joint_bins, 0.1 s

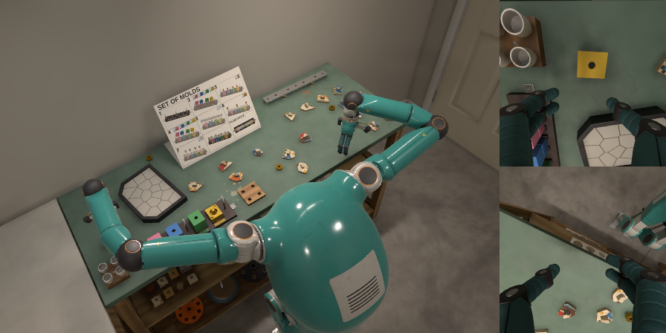R joints -38 91 86 134 -69 99 100, 287 -390 108, 0 -1 -100, -51 86 0, 67, tips 0 -43 145, 12 42 147, -12 42 147. L joints 117 102 -88 80 -74 90 0, 494 542 87, 0 -1 -100, 100 -5 0, 69, tips 0 44 145, 12 -42 146, -12 -43 146. Torso joints 353. Base. Camera -500 495 1354, 57 -31 -76, -55 -83 -7

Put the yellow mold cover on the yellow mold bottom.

128 128 128 128 128 128 128 138 128 128 128 128 128 128 128 128 128 124 122 127 112 129 126 116 141 128 128 128 128 128 128 128 128 128 128 128 128 128
